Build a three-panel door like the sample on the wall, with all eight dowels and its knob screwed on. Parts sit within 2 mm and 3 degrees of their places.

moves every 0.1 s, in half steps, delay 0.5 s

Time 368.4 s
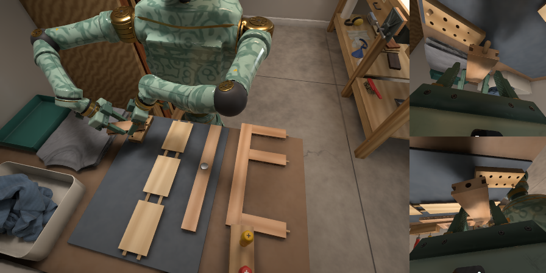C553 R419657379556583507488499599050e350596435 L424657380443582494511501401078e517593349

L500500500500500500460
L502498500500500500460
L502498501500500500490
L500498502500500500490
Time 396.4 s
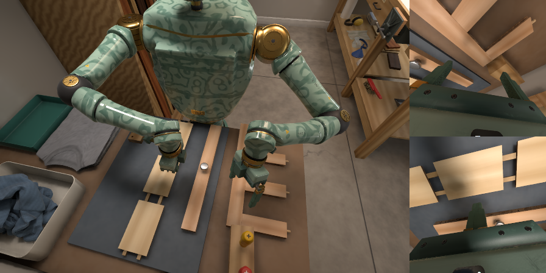C553 R466668338497600500520501598000e400594366 L522659312482595473549485414110e593627351

R380506539 L376510477492462510500
R384502538 L378514476488464511500
R389500537 L380520476484464512500
R410498530 L383526473480464513500
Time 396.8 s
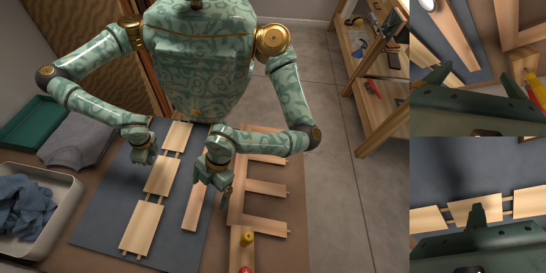C553 R441669346497600500520501598000e379594382 L495658309481594472573495432110e568630342

R437498522 L392532475476466514500
R468498511 L422538481478472513500
R489498505 L452538486482482512500
L480526492489492507500
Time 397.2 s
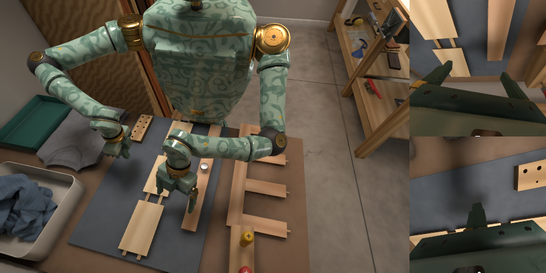C553 R419670353497600500520501598000e368594398 L472660304484592464587496451110e548630341

R502498500 L497512497495498503500
L502504500
hold
hold
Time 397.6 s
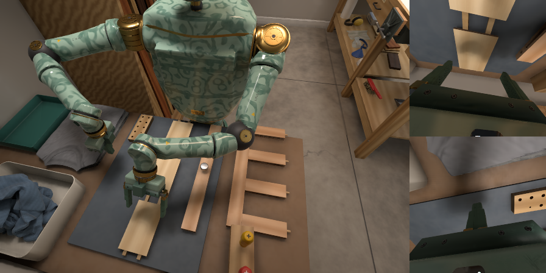C553 R405669358497600500520500598000e362594411 L449668299488584447597498476110e524629347

hold
hold
L503514505
L503530512500502500500
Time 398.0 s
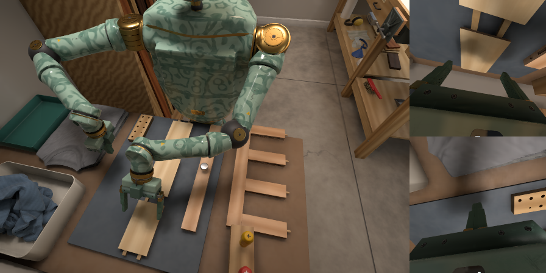C553 R405669358497600500520500598000e362594411 L447670298487582444597500478110e524629348

L503540512
L502540508
L501540506
L501534504
L500520502
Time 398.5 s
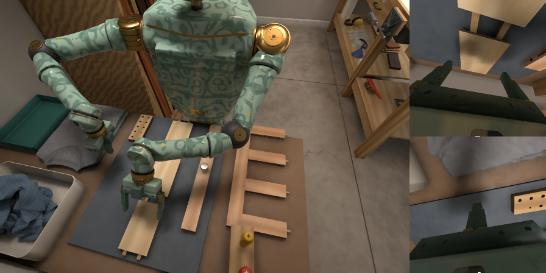C553 R405669358497600500520500598000e362594411 L447673299487582444597500477110e524631348

L500506500
hold
hold
L500498502500502500460
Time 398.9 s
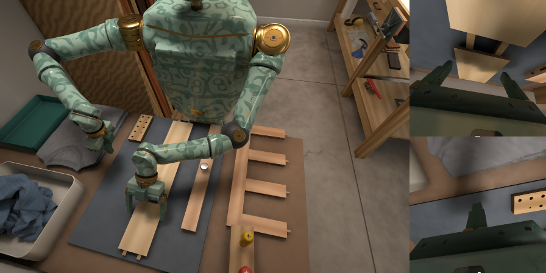C553 R405669358497600500520500598000e363594411 L448682300487582444597500477110e525634350

L500498502500502500460
L500498500500500500460
L502498500500498500490
L500498500500500500490
L500500502500500500490e503494495
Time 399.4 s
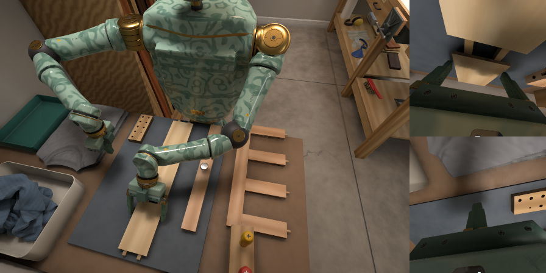C553 R405669358497600500520500598000e363594411 L448683300487582444597500477110e525634351

hold
hold
hold
hold
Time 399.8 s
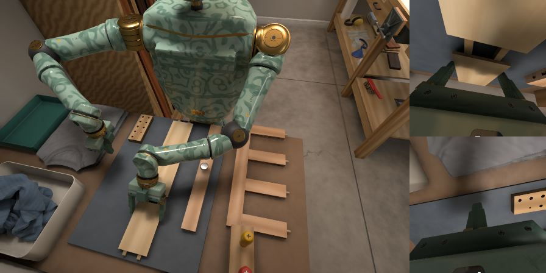C553 R405669357497600500520500598000e363594411 L448682300487582444597500477098e525634351

hold
L502472502
L508444500500502498500
L528420498497508495500
L553408498493514489500
L579408497490516484500e571490468
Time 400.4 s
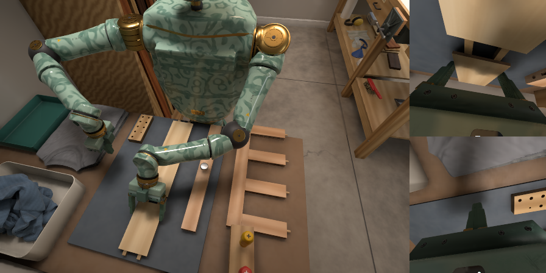C553 R405669358497600500520500598000e363594411 L448682300487582444597500476098e525633350

L600416496490518482500e583488469
L610426496489520480500e592488473
L616432495491520479500e598486480
L620440496491518479500e601482483
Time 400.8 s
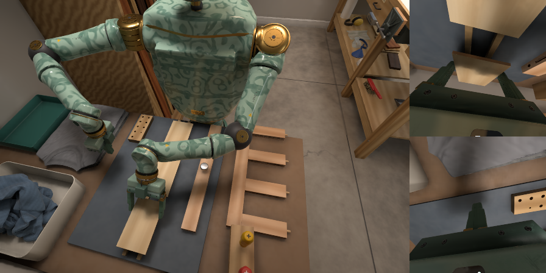C553 R405669358497600500520500598000e362594411 L451671300486582444596497472098e531632346

R502496500500500498500 L622444495494518481500
R516476496499500496500 L622450497494518481500
R537456492498502492500 L624454497496518480500
R574450483497502488500 L627456498497520478500
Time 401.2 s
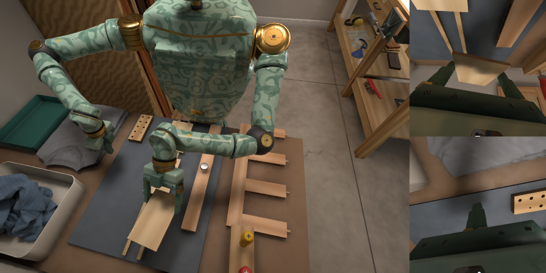C553 R405669357497600500520500598000e363594411 L472654300488579440590483459098e550630341

R605456476497502486500 L626460496498520480500
R625466472496502484500 L628462496500520480500
R629476473496502484500 L631466497501520479500
R629484473497502486500e554494412 L631468499503522479500
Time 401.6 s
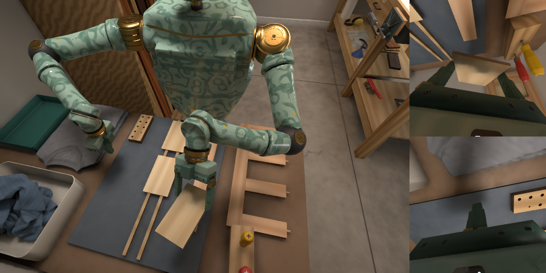C553 R407666357499600500520500598000e363592410 L497643299489577438580470449098e573625340

R631492471497502486500e562498412 L629472500508524480500
R632498468497502486500e569506415 L629474500510524481500
R631502471497500486500e577514421 L629480500512526481500
R631506471495500487500e582518428 L630484502516530480500
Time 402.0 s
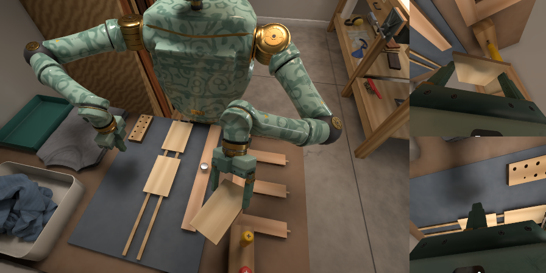C553 R429658352509600498522500598000e370591395 L523635298491578439567459438098e597616348

R630508469495500487500 L630492502522534481500
R630514469497500486500 L628506504531538481500
R630518469497500486500 L624522503535542484500
R628524469495500487500 L612548504541546489500
